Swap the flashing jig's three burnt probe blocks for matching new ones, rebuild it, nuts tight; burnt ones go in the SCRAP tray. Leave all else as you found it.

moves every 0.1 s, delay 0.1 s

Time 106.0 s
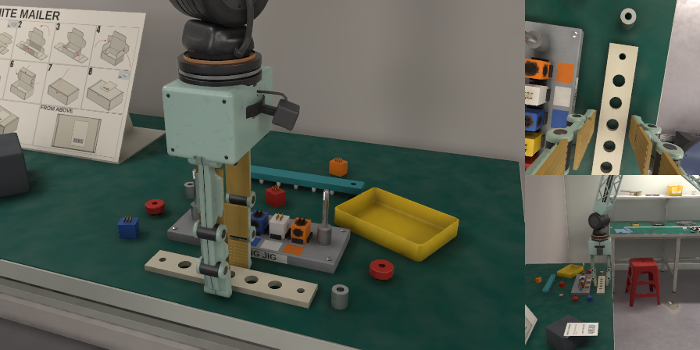C525 R489598395500600500464500407051e446407366

R500486503
R499476508
R496468519
R494467533
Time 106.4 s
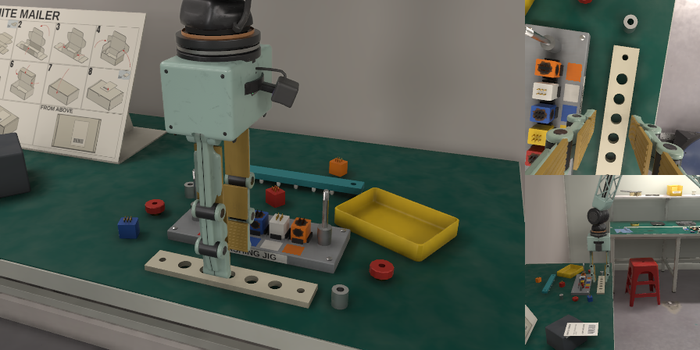C525 R488590398500600500464500407051e442403364

R492475544
R491484551
R491499547
R493515538
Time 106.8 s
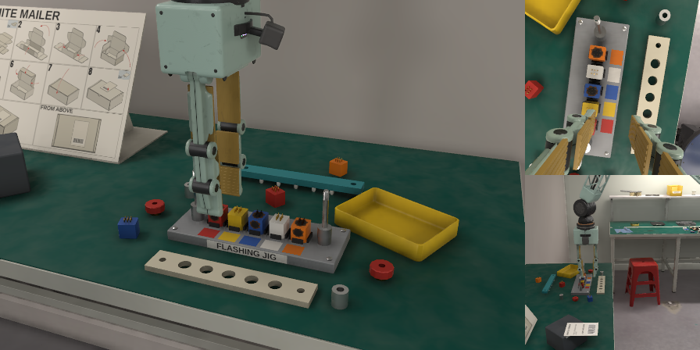C525 R485580417500600499464499407051e433399371

R496526524
R498529510
R500521502
R500510499
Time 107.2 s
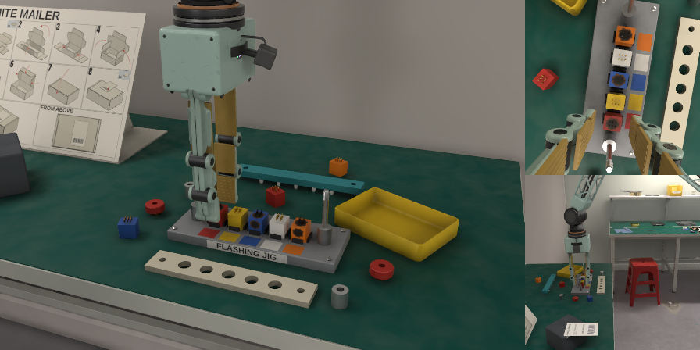C525 R483590426500600498464498407051e434408380

hold
hold
R500500500501500500471
R500500500
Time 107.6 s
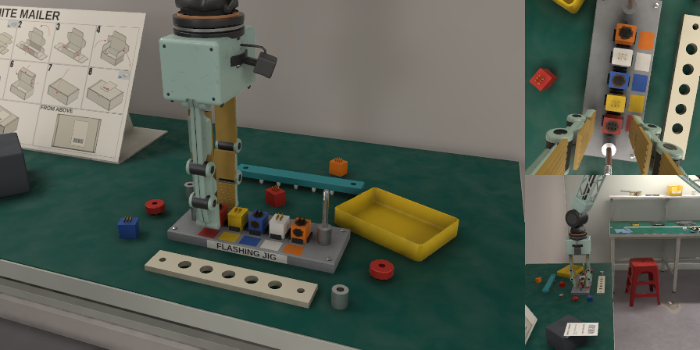C525 R483591425500600500464500407051e435409381

hold
hold
hold
hold
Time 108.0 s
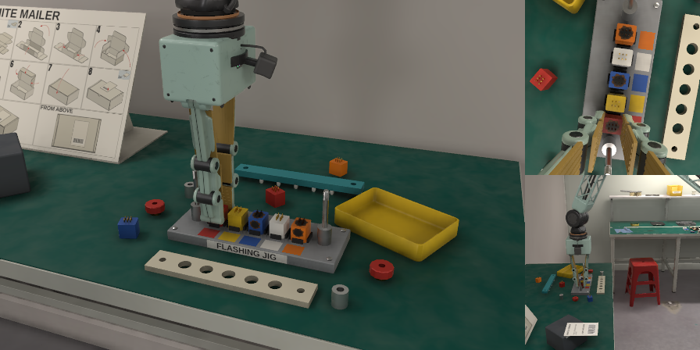C525 R483591425500600500464500407025e435409380

hold
R500494500500500500496
R500485500
R504471499500502500500
R510461499500505500500
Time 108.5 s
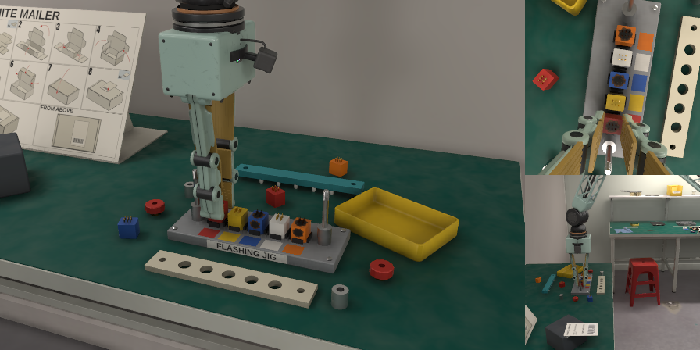C525 R483588425500600500464500407024e434407379

R525459498499508501500
R543464496499509501500
R557476494499509501500
R562488493500510500500
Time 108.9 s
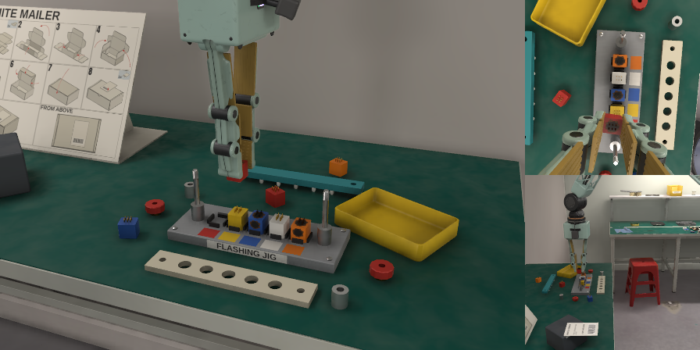C525 R494572424500600500454500411024e433400372

R564499493501510499500
R565506493501510498500
R565512493500510497500
R564517493500510497500
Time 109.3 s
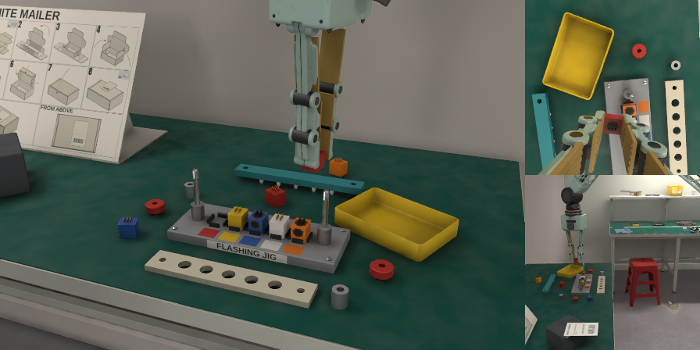C525 R521569421498600500442499419024e447411368

R560522494500509497500
R556525494501509497500
R544527495501508497500
R528525496501506497500
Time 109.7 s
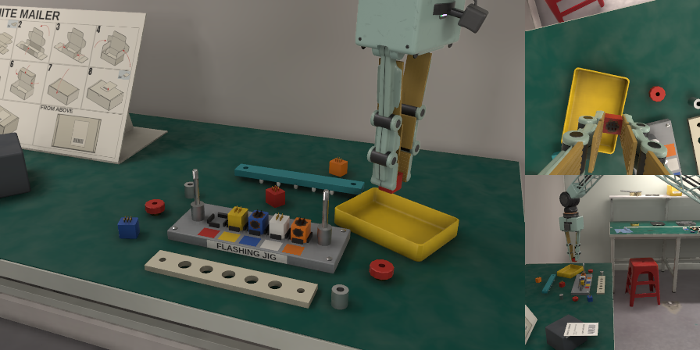C525 R546577419497600499431498428024e463430367

R514518499
hold
R501502500
hold
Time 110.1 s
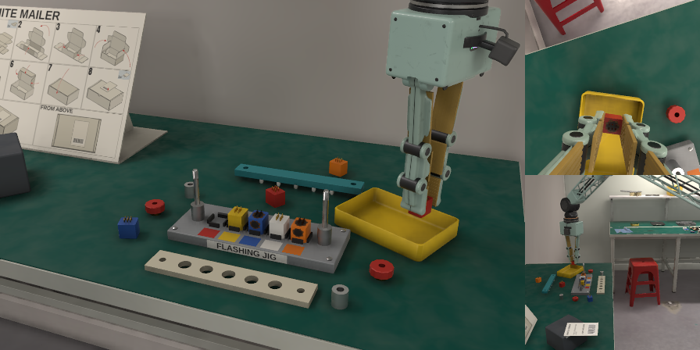C525 R554584418499600500427500432024e467438366

hold
hold
hold
R500501500
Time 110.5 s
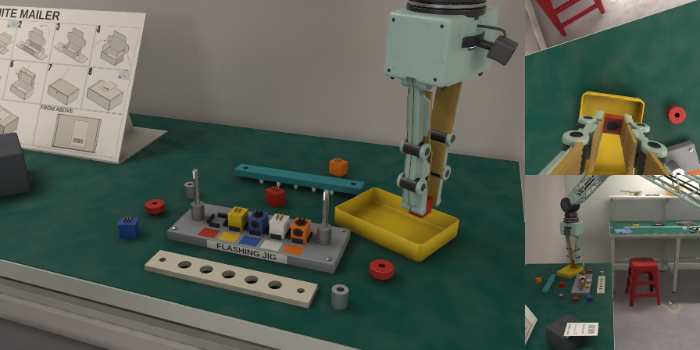C525 R554584418500600500427500432024e467438366

hold
hold
hold
R500507500
R500514500
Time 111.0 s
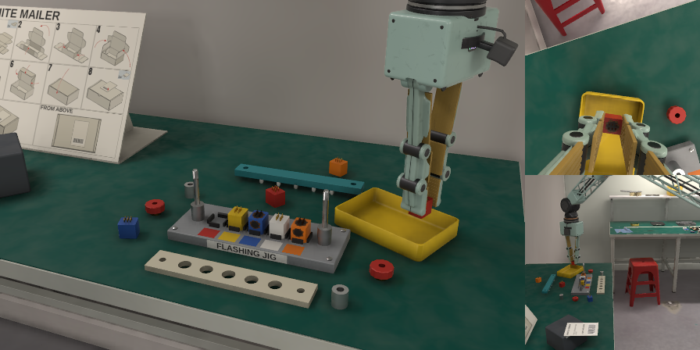C525 R554584417500600500427500432024e467438366

R501518500
R500515500
R500513500
R500511500
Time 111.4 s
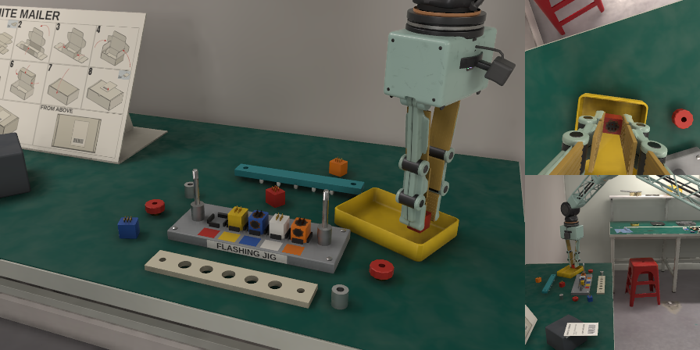C525 R554591417500600500427500432024e469442367

R500507500
R500504500
hold
hold
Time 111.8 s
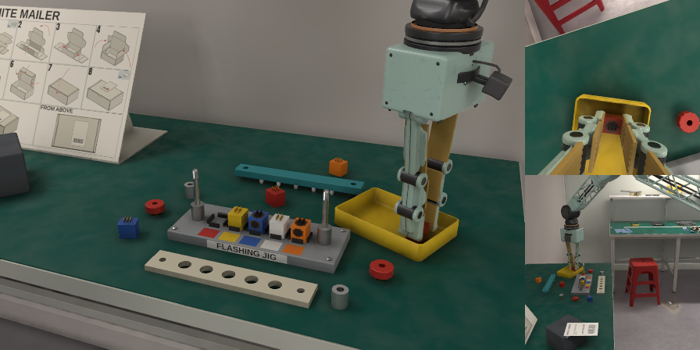C525 R554594417500600500427500432024e470444368

R500500500500500500518
hold
hold
hold
R500499500
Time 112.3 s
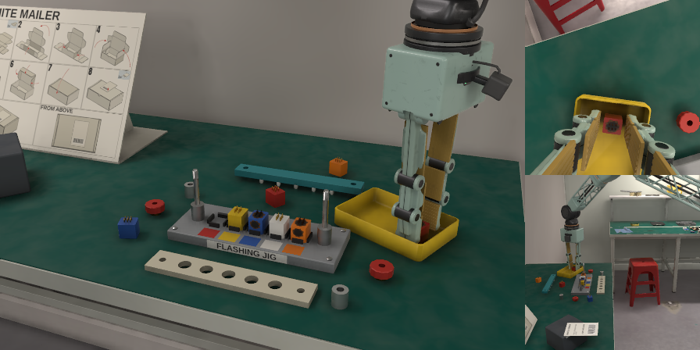C525 R554594417500600500427500432043e470444368

R500494500
R498486501500503500500
R491477506500514500500
R481472511500525500500
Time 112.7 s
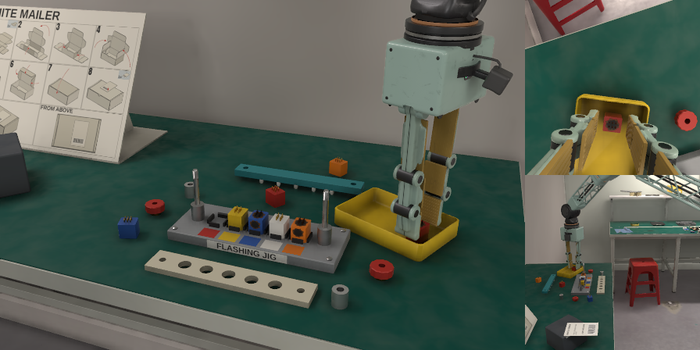C525 R554592418500600500426500433042e469442367

R471476517499532500500
R465482520499535501500
R462489523500535501500
R461493523500535501500
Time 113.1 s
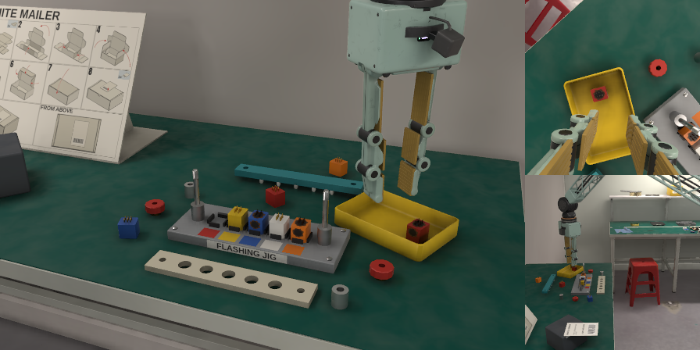C525 R543582425501600500404501472043e460430371

R460496524500535501500
R460500523500535502500
R460501523500535502500
R460505523500534502500
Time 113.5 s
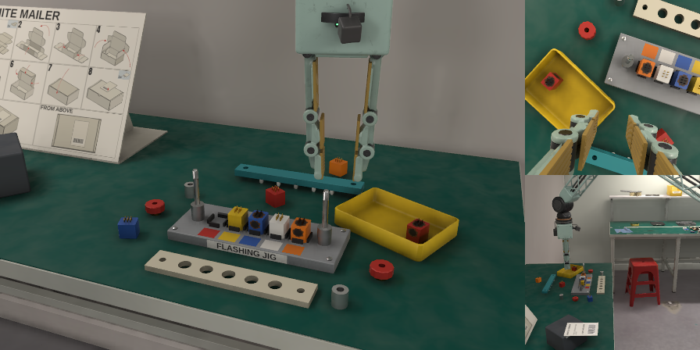C525 R525579435501600500403501525043e450423377

R461509523500534501500
R465512521500533501500
R474515515500527501500
R485516508501519501500
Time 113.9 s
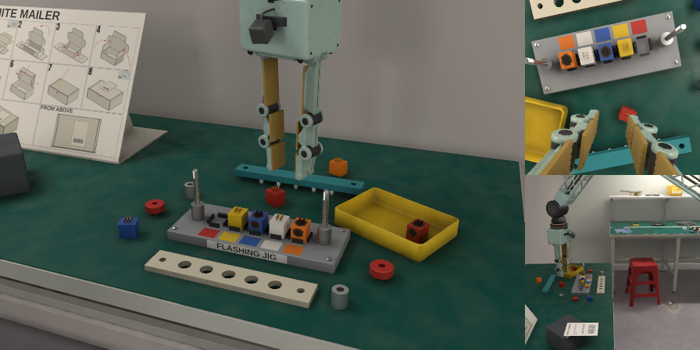C525 R509583445501600500429501570043e442421385

R494510503501510501500
R499503501
hold
hold
